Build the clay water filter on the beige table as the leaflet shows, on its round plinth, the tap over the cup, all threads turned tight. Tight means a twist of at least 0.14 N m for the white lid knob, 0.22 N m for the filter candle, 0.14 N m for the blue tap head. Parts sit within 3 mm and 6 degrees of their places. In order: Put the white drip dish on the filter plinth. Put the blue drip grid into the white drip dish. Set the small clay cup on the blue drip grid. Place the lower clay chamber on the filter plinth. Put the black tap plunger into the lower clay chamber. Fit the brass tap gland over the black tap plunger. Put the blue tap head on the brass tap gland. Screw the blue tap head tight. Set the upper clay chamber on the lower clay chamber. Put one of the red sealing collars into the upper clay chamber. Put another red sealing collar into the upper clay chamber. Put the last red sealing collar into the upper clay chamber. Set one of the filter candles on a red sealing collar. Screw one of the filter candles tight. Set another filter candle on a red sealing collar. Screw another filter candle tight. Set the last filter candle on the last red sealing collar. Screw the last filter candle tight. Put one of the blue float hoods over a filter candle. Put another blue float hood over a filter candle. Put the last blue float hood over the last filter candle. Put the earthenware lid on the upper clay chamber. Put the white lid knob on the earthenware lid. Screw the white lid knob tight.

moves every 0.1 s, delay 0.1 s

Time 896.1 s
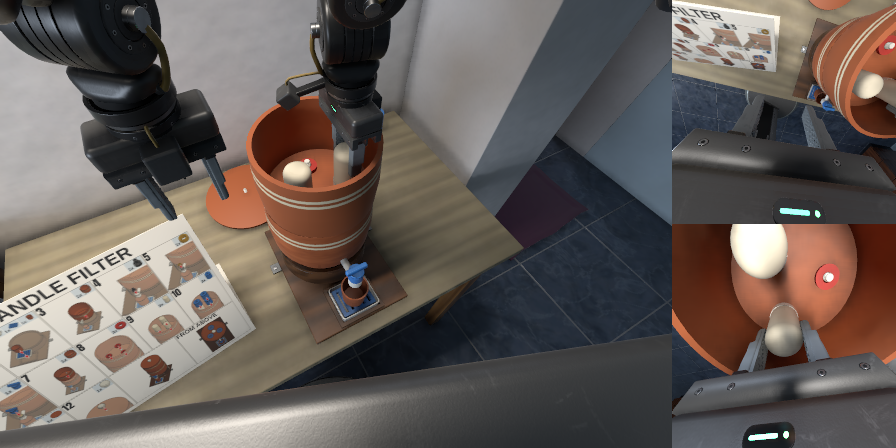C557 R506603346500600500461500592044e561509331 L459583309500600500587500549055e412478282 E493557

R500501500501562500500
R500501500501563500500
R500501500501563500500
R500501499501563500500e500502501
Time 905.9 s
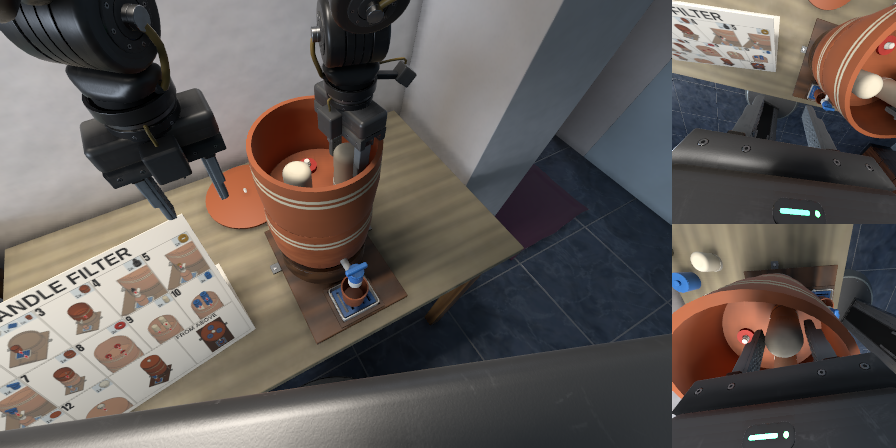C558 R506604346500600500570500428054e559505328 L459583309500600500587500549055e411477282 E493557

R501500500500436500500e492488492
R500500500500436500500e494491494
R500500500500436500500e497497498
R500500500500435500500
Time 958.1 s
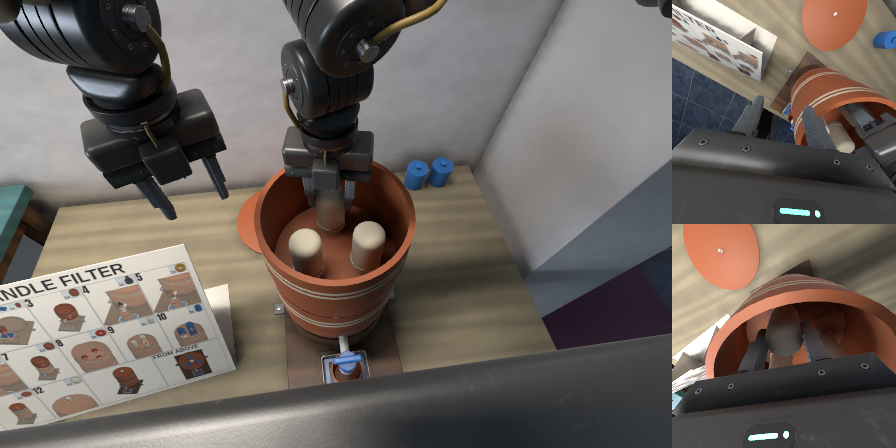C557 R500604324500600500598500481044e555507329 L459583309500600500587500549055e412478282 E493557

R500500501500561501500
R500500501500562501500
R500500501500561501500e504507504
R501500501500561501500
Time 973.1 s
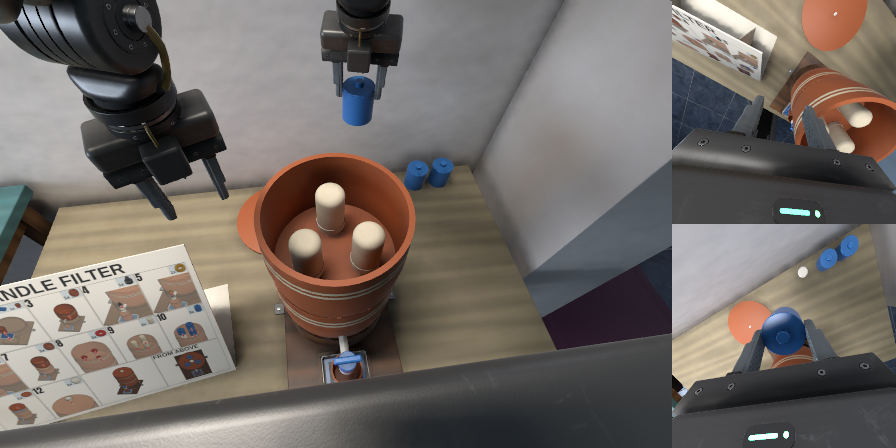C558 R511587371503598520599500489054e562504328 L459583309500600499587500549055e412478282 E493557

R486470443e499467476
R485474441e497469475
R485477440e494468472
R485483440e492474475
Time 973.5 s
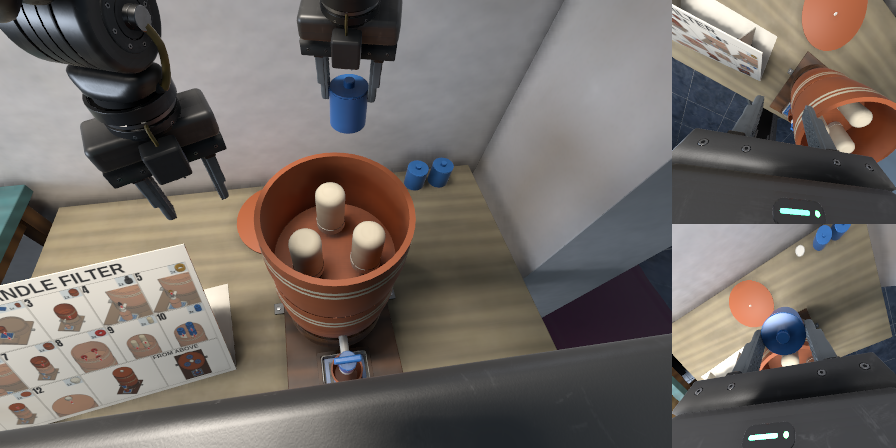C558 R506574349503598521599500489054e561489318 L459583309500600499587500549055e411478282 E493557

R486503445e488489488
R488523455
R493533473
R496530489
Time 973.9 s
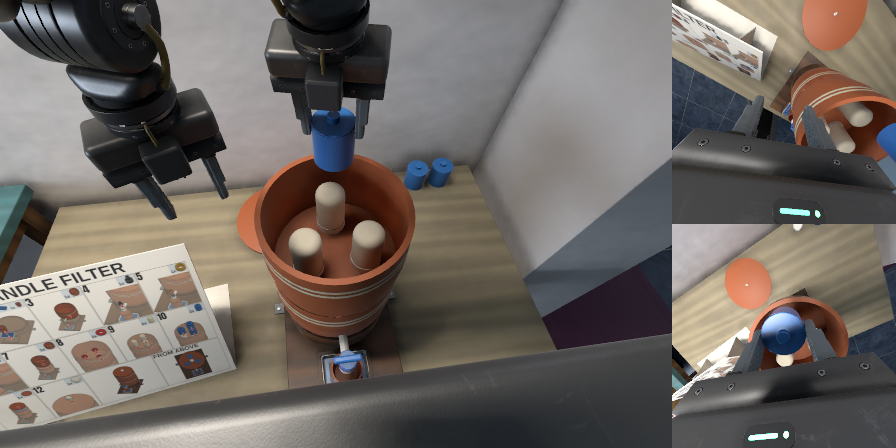C557 R501573328503598521599500488054e557483313 L459583309500600500587500549055e412478283 E493557

R499519497
R500508499
hold
hold
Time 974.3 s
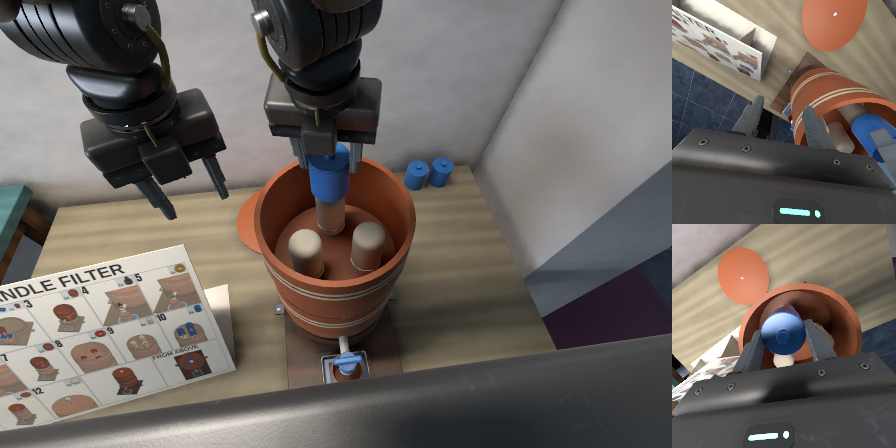C558 R500582324503598520599499489054e554487315 L459583308500600499587500549055e412478282 E493557

hold
hold
hold
hold
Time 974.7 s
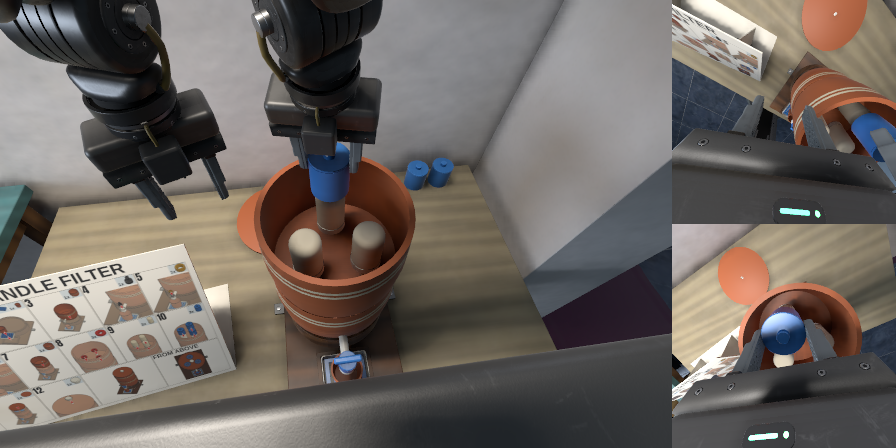C558 R500582324503598520599500489054e554488316 L459583309500600500587500549055e412478282 E493557

hold
R500506499
R500512500
R500517500
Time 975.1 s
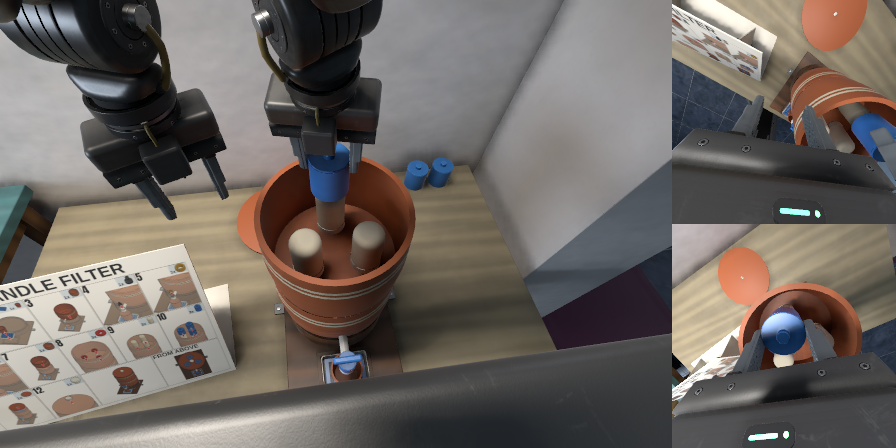C557 R500582324503598520599500489054e554488316 L459583309500600500587500549055e411478282 E493557

R500518500
R500519500
R500519500
R500518499
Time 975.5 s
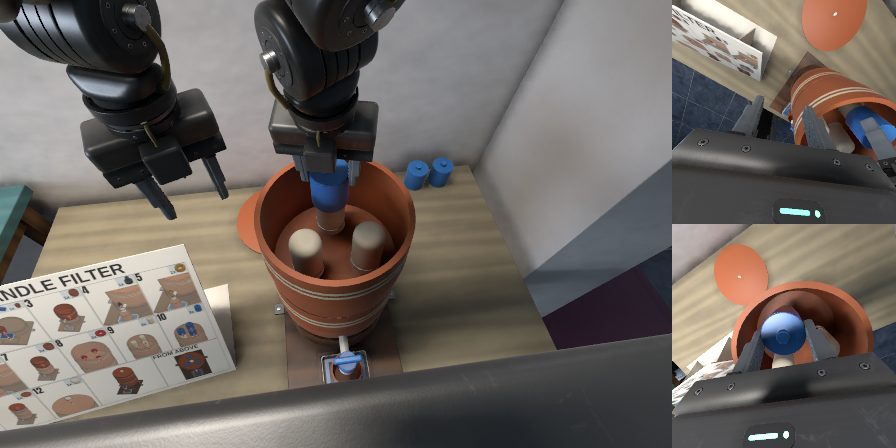C558 R500589324503598520599500489054e552492319 L459583309500600500587500549055e412478282 E493557

R500517499
R500514500
R500511500e496504502
R500509500
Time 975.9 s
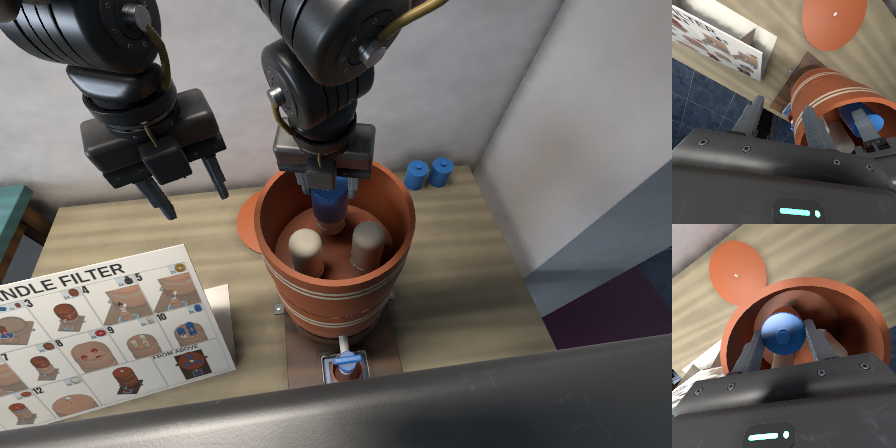C558 R500596324503598520599500489054e550497322 L459583309500600500587500549055e412478282 E493557

R500507500
hold
hold
R500500500
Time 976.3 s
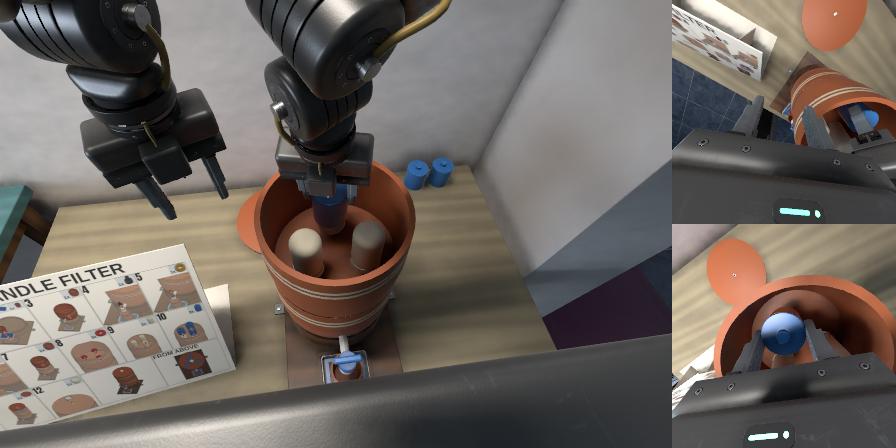C557 R500599324503598520599500489054e548498323 L459583309500600500587500549055e412478282 E493557

hold
hold
R500500500500500500509
hold
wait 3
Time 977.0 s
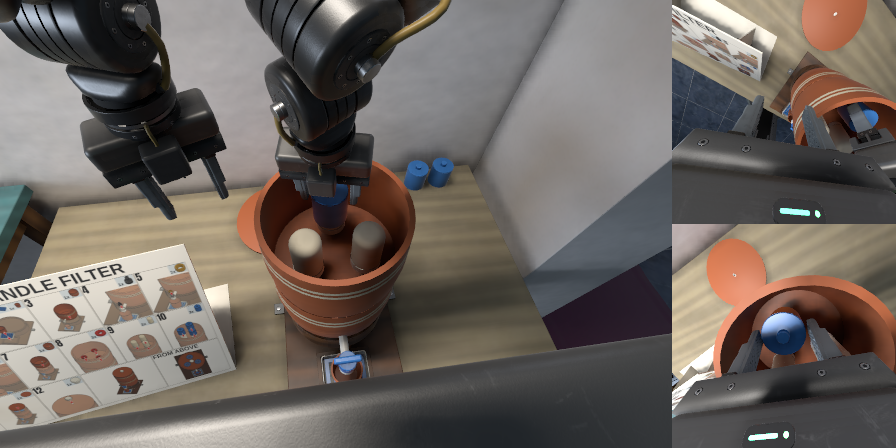C558 R500599324503598520599500489063e548498323 L459583309500600500587500549055e412478282 E493557

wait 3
R501489499 L499507507500499500500
R501476500 L498514516500497500500
R503462503 L497524527500492500500e500523527
R506455509500500500512 L496531536500486500500e498533535
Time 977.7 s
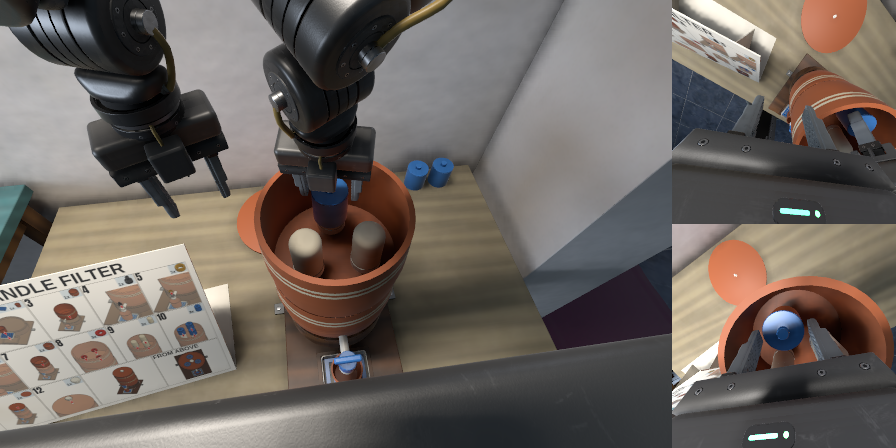C557 R500595324503598520599500489063e550495321 L459585311500600499586500551055e412480285 E493557

R516458522500502500500 L494536540500482500500e499538536
R527468536500504500500 L494537542501481500500e497543535
R536486546499506500500 L494537543501481501500e499543532
R539501550499507500500 L495537543501481501500e503541529
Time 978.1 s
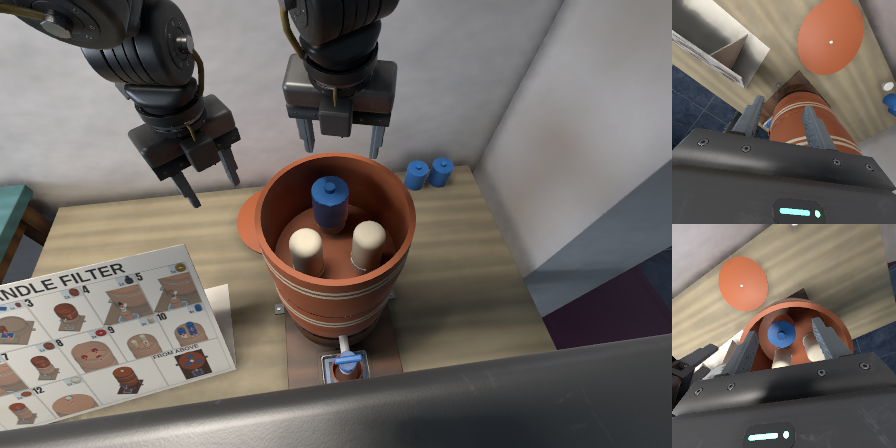C557 R505579332503598520599500486075e561487317 L457599326501600499573500568055e411494299 E493557

R540511552500507500500 L495536542501482500500e502543526
R540513552501507500500 L495534539501483500500e503541523
R539513551501508500500 L495527530501488500500
R539512551500508500500 L497518521501494500500
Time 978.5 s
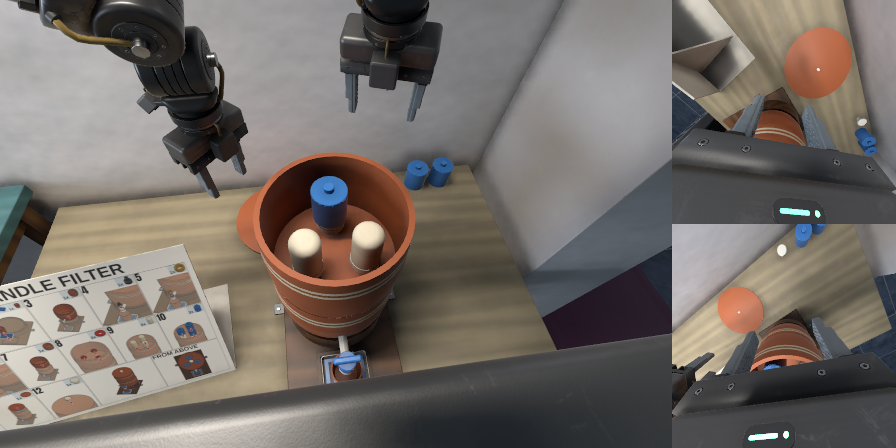C558 R521581352504598519597500477075e573492320 L454613342500600499555500584055e411511309 E493557

R540513550500508500500 L499509511
R540514550501507500500
R538518550501507499500e504519511
R537522549501507499500e502526515
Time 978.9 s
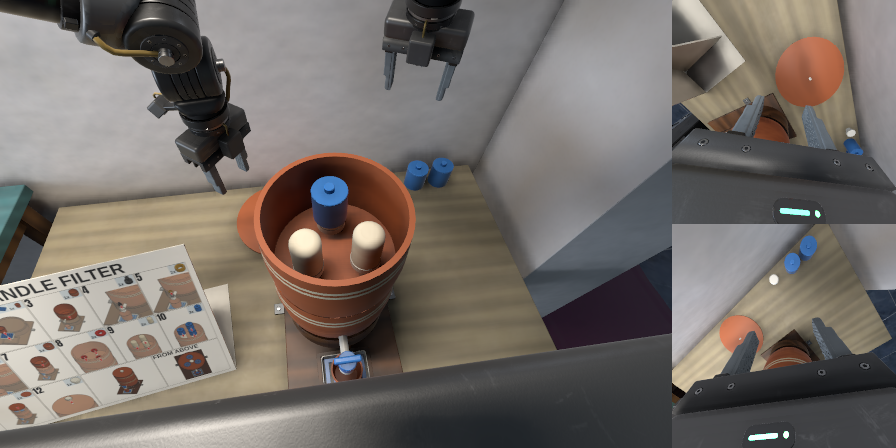C558 R536587373506598518594500467075e579500325 L453618348500600500550500587055e413516312 E493557

R533530545501508500500e502534518
R531538541501508500500e501540519
R527548535501508500500e499547520
R521554528501507500500
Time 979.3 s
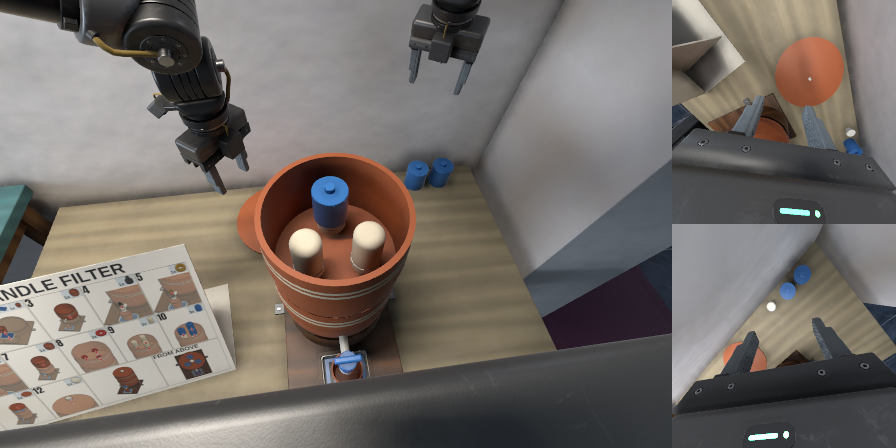C557 R550598391508598517590500457075e580513332 L453618348500600500550500587055e413516312 E493557

R514560519501507500500e497551516
R508563512501507499500e495552513
R503566506501508500500
R500566502501507500500
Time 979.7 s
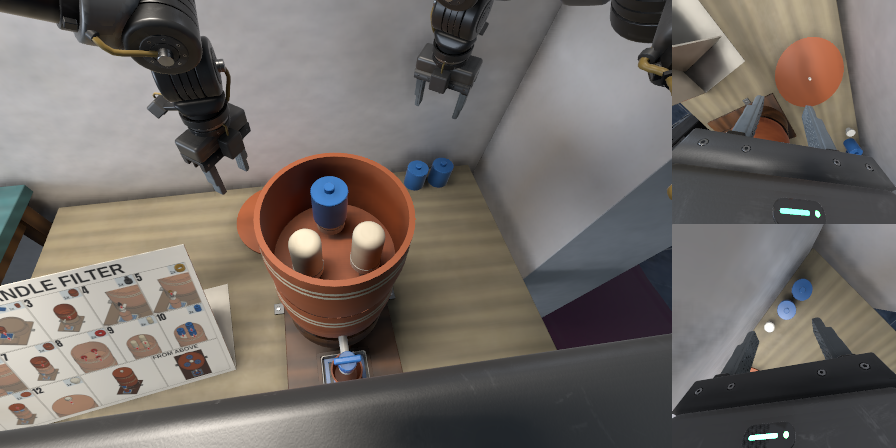C558 R557621400510598516586499448075e578532338 L453618348500600500550500587055e413516312 E493557

R499565500501506500500
R498561500501504500500 L500500500
R499549500501503500500
R499535500
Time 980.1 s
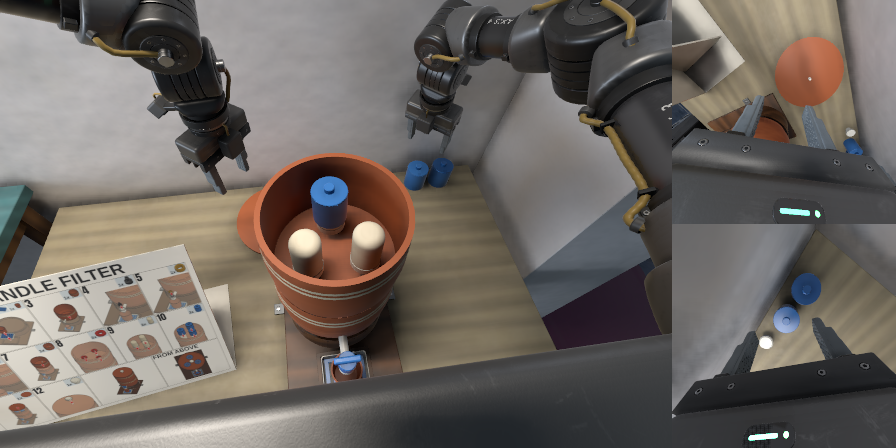C558 R557646400512598516581500441075e574551340 L453618348500600500550500587055e413516312 E493557

R499518500
hold
hold
hold
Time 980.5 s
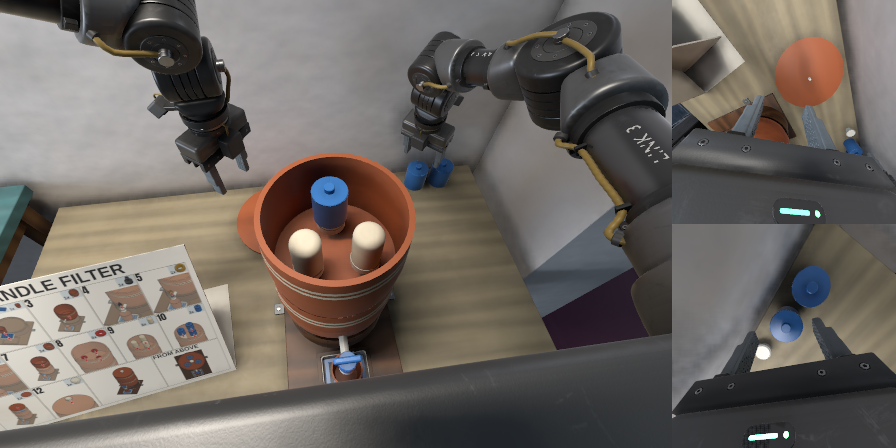C558 R557656400512598516580500440075e572559340 L453618348500600500550500587055e413516312 E493557

hold
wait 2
R499508498
R498517496
R498523496
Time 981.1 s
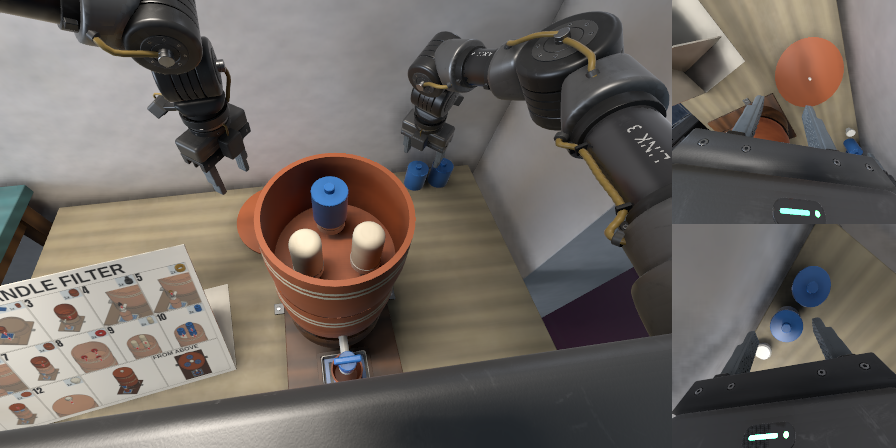C557 R557657400512598516580500440075e572559340 L453618348500600500550500587055e413516312 E493557

R499524498
R500522500
R499519500
R500511500
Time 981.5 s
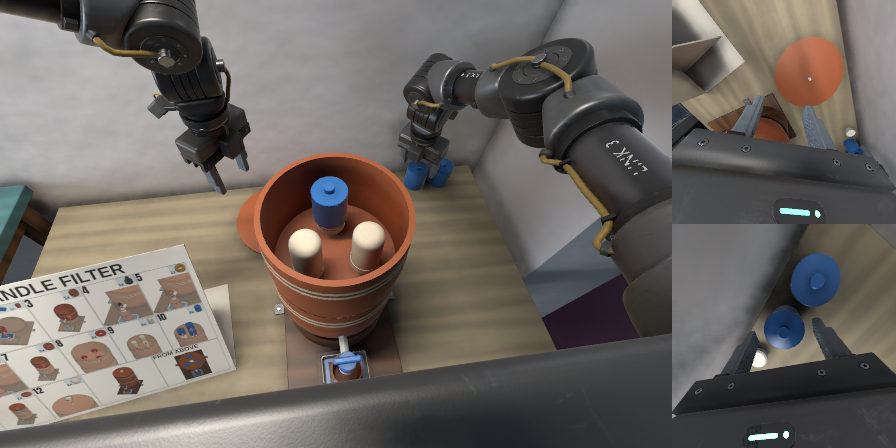C558 R556666399512598516580500440075e569566339 L453618348500600500550500587055e413516312 E493557

hold
hold
R500500499500500500477
hold
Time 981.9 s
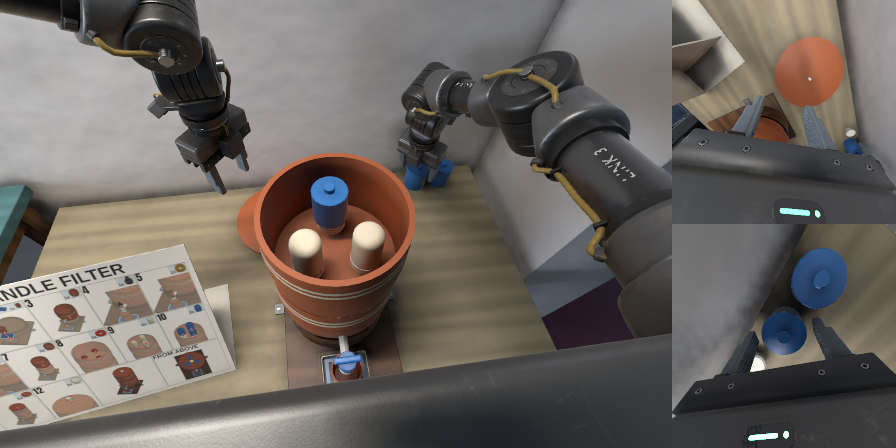C558 R557669399512598516580500440075e568569339 L453618348500600500550500587055e413516312 E493557

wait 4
R500499500500500500497
hold
hold
R500500500
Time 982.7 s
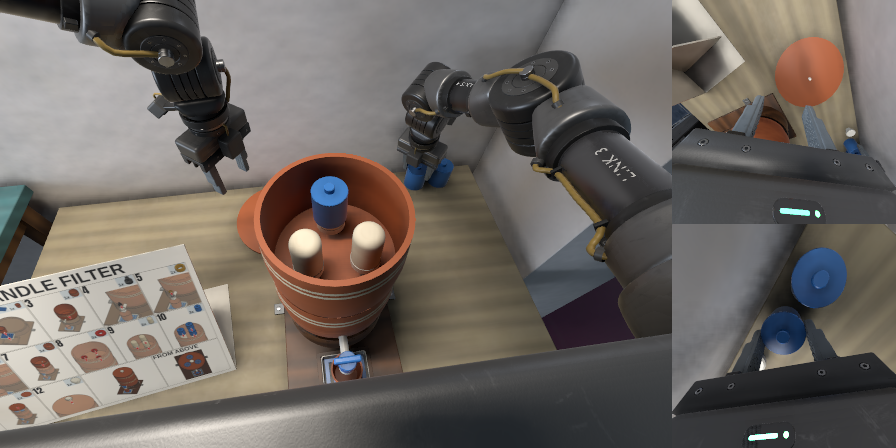C558 R557669399512598516580500440055e568569339 L453618348500600500550500587055e413516312 E493557

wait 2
R500495500
R500488500
R500475500
R500462499
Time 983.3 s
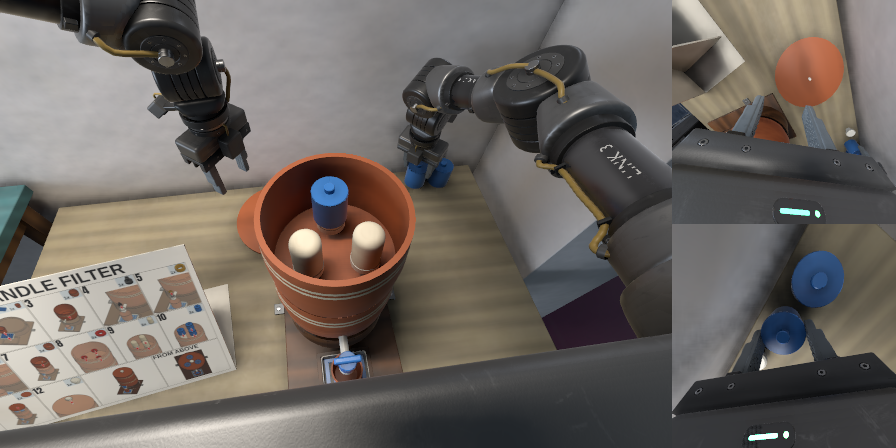C558 R556666399512598516580500440055e569567339 L453618348500600500550500587055e413516312 E493557

R500448500
R500439500
R500435500
R500436499
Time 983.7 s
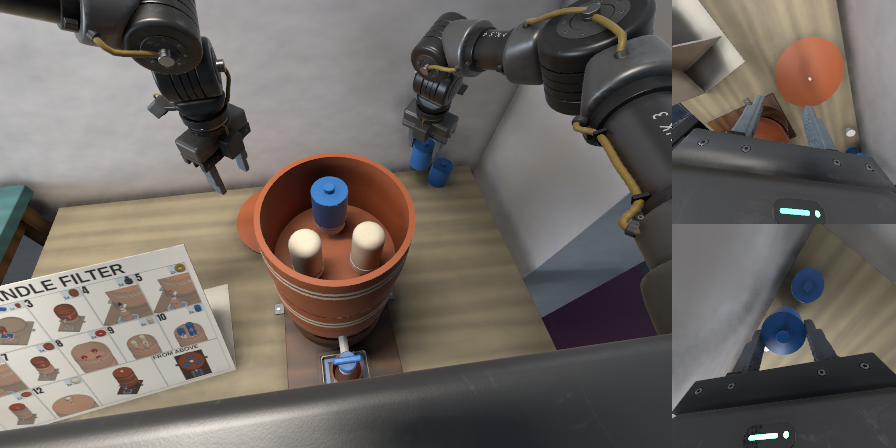C558 R556645400512598517580500440055e575553340 L453618348500600500550500587055e413516312 E493557

R499435498
R498435497
R495435493
R491437488e500454490
